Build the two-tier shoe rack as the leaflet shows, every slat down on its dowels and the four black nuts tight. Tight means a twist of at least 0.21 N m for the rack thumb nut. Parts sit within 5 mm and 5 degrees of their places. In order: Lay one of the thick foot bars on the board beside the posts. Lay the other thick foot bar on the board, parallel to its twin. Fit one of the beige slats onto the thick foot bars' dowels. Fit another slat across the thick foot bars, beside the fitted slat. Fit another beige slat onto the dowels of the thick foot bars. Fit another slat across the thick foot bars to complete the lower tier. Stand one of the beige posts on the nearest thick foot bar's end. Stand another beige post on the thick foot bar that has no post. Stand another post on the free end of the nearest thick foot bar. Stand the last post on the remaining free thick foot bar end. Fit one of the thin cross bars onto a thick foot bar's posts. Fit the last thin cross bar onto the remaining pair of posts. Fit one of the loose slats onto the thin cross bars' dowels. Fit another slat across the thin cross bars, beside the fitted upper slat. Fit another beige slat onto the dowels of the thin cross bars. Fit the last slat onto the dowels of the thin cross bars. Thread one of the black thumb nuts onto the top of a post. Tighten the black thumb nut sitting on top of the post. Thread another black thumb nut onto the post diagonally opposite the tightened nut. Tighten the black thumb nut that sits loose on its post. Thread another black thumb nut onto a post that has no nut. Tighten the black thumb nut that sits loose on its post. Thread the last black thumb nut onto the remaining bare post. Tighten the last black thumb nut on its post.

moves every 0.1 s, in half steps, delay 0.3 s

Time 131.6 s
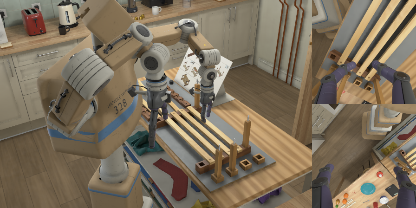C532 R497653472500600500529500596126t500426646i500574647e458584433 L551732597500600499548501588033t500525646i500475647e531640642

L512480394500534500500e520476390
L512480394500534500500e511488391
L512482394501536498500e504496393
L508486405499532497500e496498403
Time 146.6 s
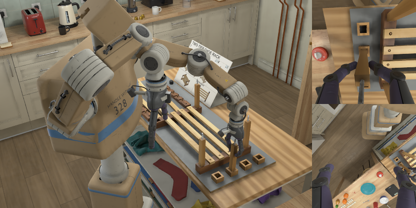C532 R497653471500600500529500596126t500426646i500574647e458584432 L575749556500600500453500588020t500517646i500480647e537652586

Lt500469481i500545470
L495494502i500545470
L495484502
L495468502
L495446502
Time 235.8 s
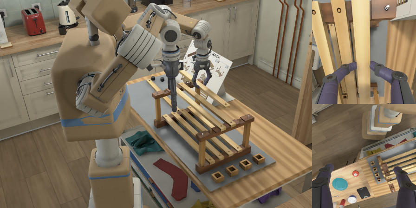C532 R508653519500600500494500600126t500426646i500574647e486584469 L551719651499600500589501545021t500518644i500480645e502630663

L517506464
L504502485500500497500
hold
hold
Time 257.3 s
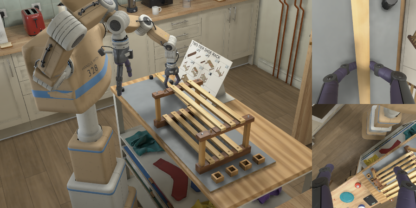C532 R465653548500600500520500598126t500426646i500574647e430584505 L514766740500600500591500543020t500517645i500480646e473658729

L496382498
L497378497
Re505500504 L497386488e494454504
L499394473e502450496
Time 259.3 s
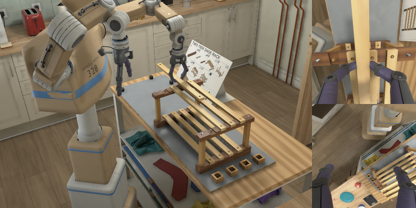C532 R465653548500600500520500598126t500426646i500574647e430584506 L522717668500600500589500545020t500517645i500480646e490626707

L509500385
L508500387
L506502391498498499500
L507504400
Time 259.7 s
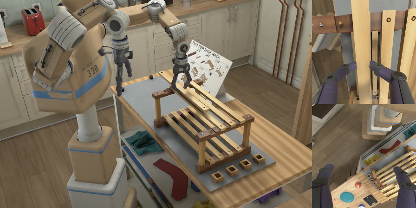C532 R465653548500600500520500598126t500426646i500574647e430584506 L524718644499600500589500546020t500517645i500480646e496628685

L506508426i500545471
L503510451499500497500
L500504480
hold
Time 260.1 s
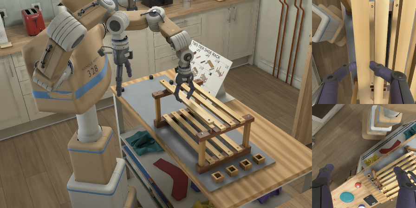C532 R465653548500600500520500598126t500426646i500574647e430584506 L526719621499600500588501547020t500517645i500480646e494632660

hold
hold
hold
hold
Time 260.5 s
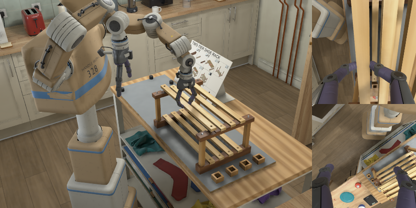C532 R465653548500600500520500598126t500426646i500574647e430584506 L527721613500600500588500547020t500517645i500480646e492634651

L496498505
L494498508
L494498508
L495498506
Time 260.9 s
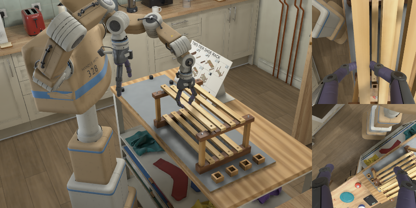C532 R465653548500600500520500598126t500426646i500574647e430584505 L527721614500600500588500547020t500517645i500480646e492634652

hold
hold
hold
L497500505
L497504505
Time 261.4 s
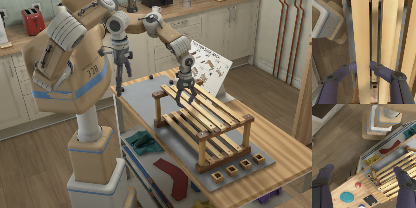C532 R465653548500600500520500598126t500426646i500574647e430584505 L527721614500600500588500547020t500517645i500480646e492634653

L497506505t500470484
L497506503
L497506503
L497504503
L497504503
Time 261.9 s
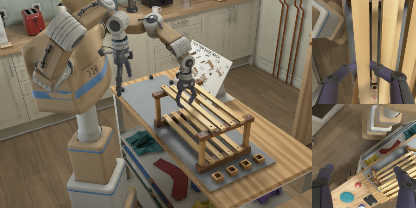C532 R465653548500600500520500598126t500426646i500574647e430584505 L527722615500600500588500547020t500517645i500480646e492635653

L495504502
L490504502
L488502501
L493500501
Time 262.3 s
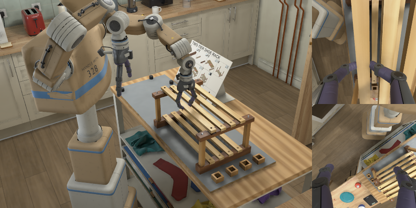C532 R465653548500600500520500598126t500426646i500574647e430584505 L527724615500600500588500547020t500517645i500480646e492636652

L499500506
L503500508
L505500509
L499500506
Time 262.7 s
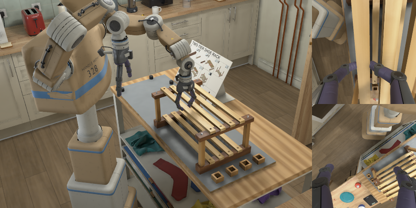C532 R465653548500600500520500598126t500426646i500574647e430584505 L527725614500600500588500547020t500517645i500480646e492637652

L495502502
L491504500
L488504501
L492504503
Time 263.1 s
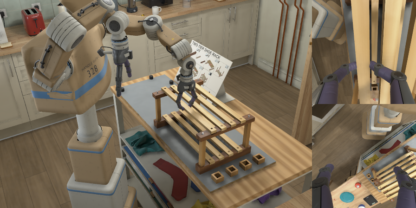C532 R464653548500600500520500598126t500426646i500574647e430584506 L528725615500600500589501547020t500517645i500480646e492637652

L497506505
L499508506
L496510505
hold
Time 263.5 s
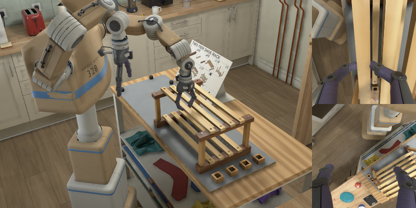C532 R465653548500600500520500598126t500426646i500574647e430584506 L527725614500600500588500547020t500518645i500481645e492637652

Li500542474
L498496504
Li500541476
hold
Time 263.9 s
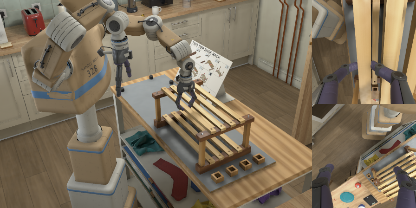C532 R464653548500600500520500598126t500426646i500574647e430584506 L527726614500600499588501547020t500519646i500482643e492638652

Lt500467482i500542475
hold
hold
L496498505
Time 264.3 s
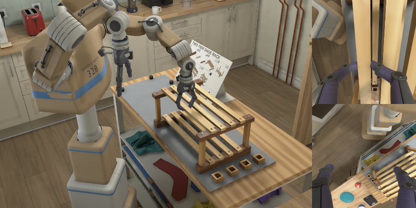C532 R465653548500600500520500598126t500426646i500574647e430584506 L527726614499600500588501547020t500519646i500482644e492638652

L496502505
L496504505
L496504505
L496504505
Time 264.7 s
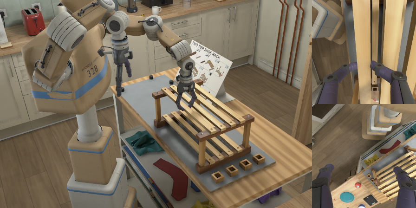C532 R465653548500600500520500598126t500426646i500574647e430584506 L527726614500600500588500547021t500519646i500481645e492637652

L497506503i500544473
L497508503
Lt500469484
hold
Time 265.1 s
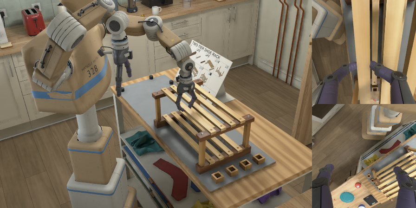C532 R464653548500600500520500598126t500426646i500574647e430584505 L527727615500600500588500547020t500518645i500481645e492638652

hold
L498498504500500500500
hold
hold
hold
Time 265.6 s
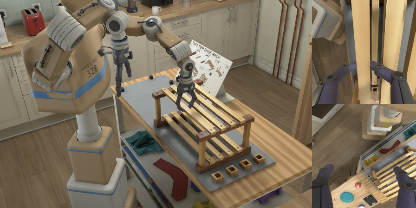C532 R464653548500600500520500598126t500426646i500574647e430584506 L527727614500600500588500547020t500518645i500481645e492638651

hold
L497496503
hold
hold
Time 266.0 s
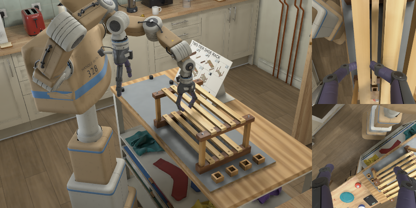C532 R465653548500600500520500598126t500426646i500574647e430584506 L528727614500600500588500547020t500518645i500481645e492638651

hold
hold
hold
hold
hold
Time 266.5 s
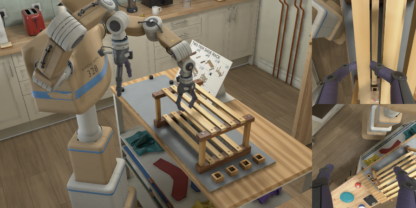C532 R465653548500600500520500598126t500426646i500574647e430584506 L528727614500600500588500547020t500518645i500481645e492638651

Lt500472485i500541476
Lt500486495i500521492
Lt500501500i500500501
Lt500503500i500498500
Lt500504500i500496500
Lt500508500i500494500
Li500493500
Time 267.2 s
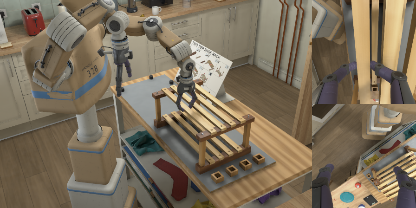C532 R465653548500600500520500598126t500426646i500574647e430584506 L528727614500600500588500547022t500519645i500480646e492638651

Li500496500
hold
L494490504
L493482506t500502501
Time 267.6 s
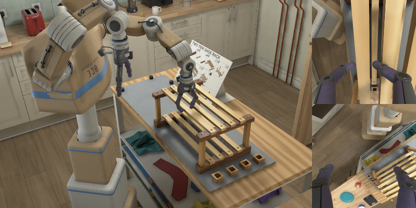C532 R465653548500600500520500598126t500426646i500574647e430584506 L528727614500600500588500547038t500527646i500473646e492638651

L486460516499498502500t500501501
L479438528499496502500e512446545
L463444556500490500500e516438576
L444474584500484500500e517458607
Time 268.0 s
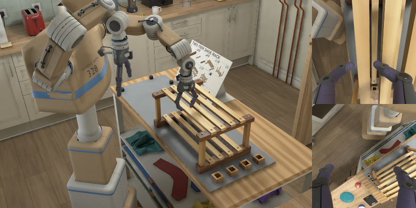C532 R465653548500600500520500598126t500426646i500574647e430584505 L527724615500600500588500547040t500529646i500472646e492637652

L432496599499480502500e513482620
L432504601499478502500e503488609
L432508601501478503500e494492603
L432510601501478503500e488500602
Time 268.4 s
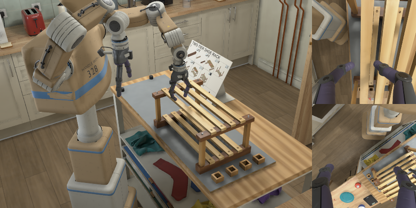C532 R464653548500600500520500598126t500426646i500574647e430584505 L519716627501600500584499554040t500529646i500472646e495626669

L433508599501480503500
L433508599501480503500
L433510597501480503500
L433514597501480503500
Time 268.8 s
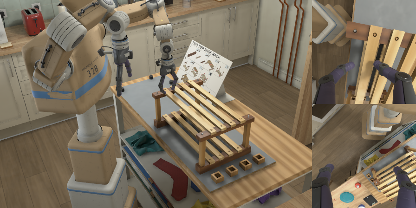C532 R465653548500600500520500598126t500426646i500574647e430584506 L506718648501600499575500567040t500529646i500472646e494625692

L435522593501480503500
L437532590501480503500
L438538588502480501500
L438540588502482501500
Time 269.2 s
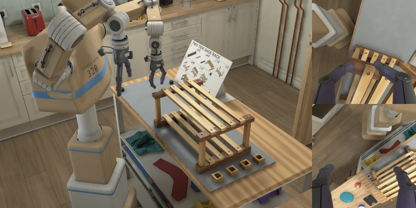C532 R465653548500600500520500598126t500426646i500574647e430584505 L492721668500600499564500577040t500529646i500472646e487627713

L437540590500482500500
L439540589500482500500
L438542586502480501500
L438542586503480499500
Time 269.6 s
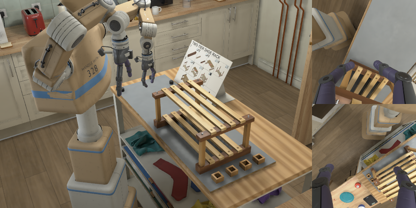C532 R465653548500600500520500598126t500426646i500574647e430584506 L479730687500600500553501585040t500529646i500472646e474635732

L438540588501482498500
L438540591500482500500e375504537
L439540589500480500500
L439540589503480499500
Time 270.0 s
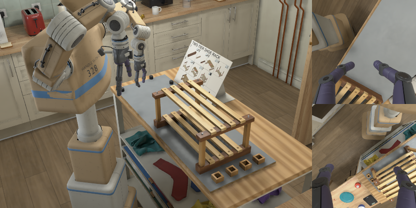C532 R465653548500600500520500598126t500426646i500574647e430584506 L467739706500600500540501591040t500529646i500472646e451642746

L440540587501482498500
L441538585501482498500e447478500
L438540588501480498500e474472499
L437540590501480498500e498476499
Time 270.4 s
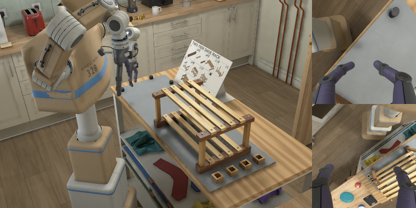C532 R464653548500600500520500598126t500426646i500574647e430584506 L455748725500600500527500596040t500529646i500472646e427641752

L439538589501482498500e520486500
L441538585501482498500e539498501
L449532573501484498500e542508500
L462522553501488498500e536516499
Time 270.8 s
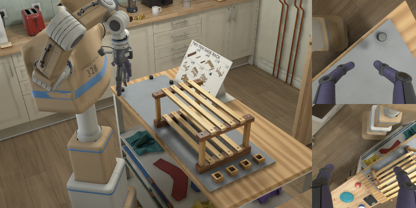C532 R465653548500600500520500598126t500426646i500574647e430584506 L442757744500600499514501599040t500529646i500472646e420636752

L478512529
hold
L496498498
hold
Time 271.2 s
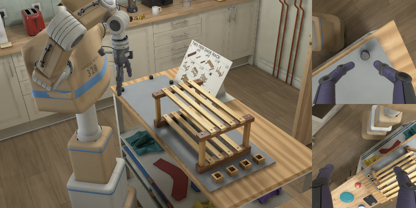C532 R465653548500600500520500598126t500426646i500574647e430584506 L433764758500600499504501600040t500529646i500472646e428637752

hold
L499506497
L500520496
L500536496
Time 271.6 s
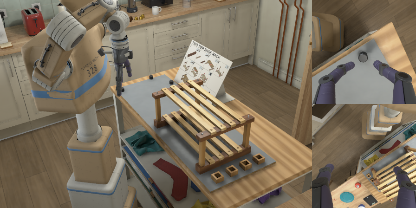C532 R465653548500600500520500598126t500426646i500574647e430584505 L432764759500600500503500600040t500529646i500472646e429638752

L501546494502500501500
L498542495e544552485
L498532495e520540489
L495516497e504522495
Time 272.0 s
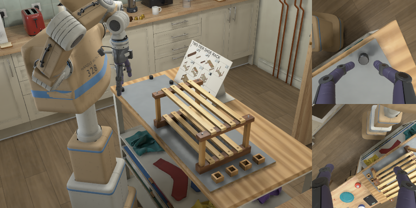C532 R465653548500600500520500598126t500426646i500574647e430584506 L433770758500600499504501600040t500529646i500472646e434643751

L496504498e501510498
Le503504499
hold
hold
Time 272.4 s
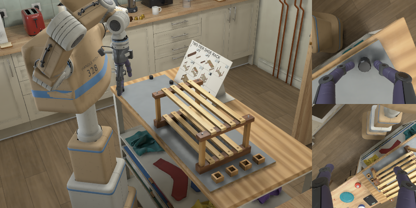C532 R465653548500600500520500598126t500426646i500574647e430584505 L433777758500600500503500600040t500529646i500472646e440651749

hold
hold
hold
L500496496
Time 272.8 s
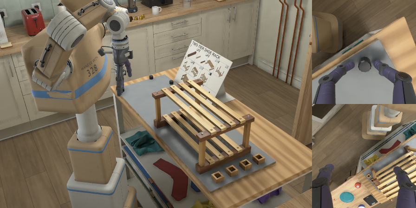C532 R465653548500600500520500598126t500426646i500574647e430584505 L433777758500600500503500600040t500529646i500472646e441651749

L501496494
hold
L497496497
hold
Lt500495500i500503501
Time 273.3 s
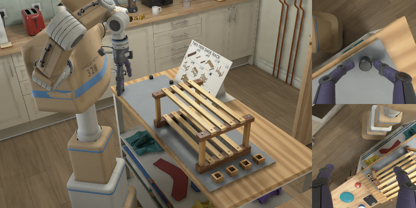C532 R465653548500600500520500598126t500426646i500574647e430584505 L433777757500600500503500600040t500529646i500472646e441651749

Lt500494500i500504501
Lt500494499i500504500
Lt500494500i500505500
Lt500494500i500506500
Lt500495500
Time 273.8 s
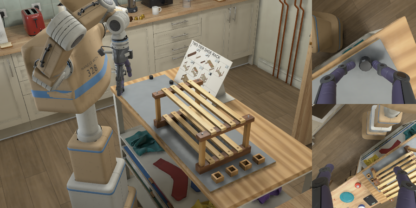C532 R465653548500600500520500598126t500426646i500574647e430584505 L433776757500600500503500600033t500524646i500474647e440651749

Li500505500
Lt500490496i500515495
Lt500477489i500532484
Lt500467481i500545470
Li500545471
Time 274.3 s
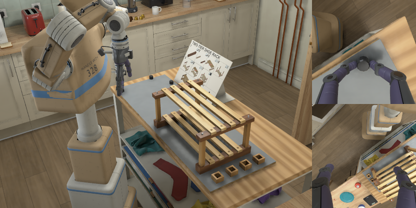C532 R465653548500600500520500598126t500426646i500574647e430584505 L433776757500600500503500600024t500519647i500478647e440651749

L499488497t500468482i500545471
L500474496500498500500
L510458483500496500500
L524446463498494499500
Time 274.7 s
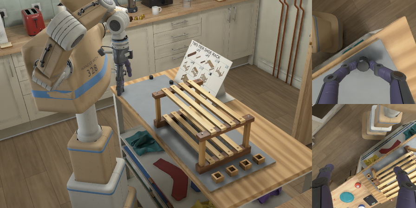C532 R465653548500600500520500598126t500426646i500574647e430584505 L433776757500600500503500600020t500517645i500480646e440651749

L539444443500490500500
L553446428500486500500
L559448419500484500500
L561448416500484500500
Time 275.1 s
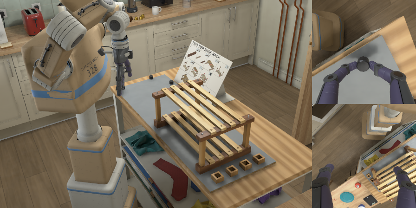C532 R465653548500600500520500598126t500426646i500574647e430584505 L436769753500600500501500600020t500517645i500480646e436642751

L560450418498484499500
L560452418497484501500
L558452417499484502500
L557452418500484500500
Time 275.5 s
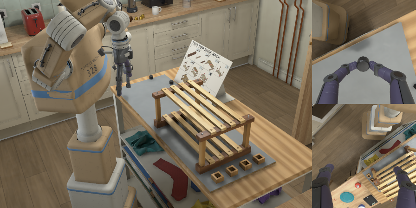C532 R465653548500600500520500598126t500426646i500574647e430584506 L448758738500600501490499600019t500517645i500480646e431636751

L559450415500484500500
L559450415499484502500
L558450417499484502500
L559450419502484501500
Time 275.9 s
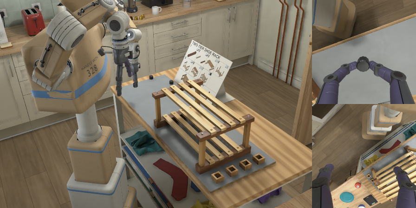C532 R465653548500600500520500598126t500426646i500574647e430584506 L459750723500600500481500598019t500517645i500480646e436638751

L560450418502484501500
L558452417500484500500e598518446
L557450414499484502500e602492437
L556450416499484502500e599472429
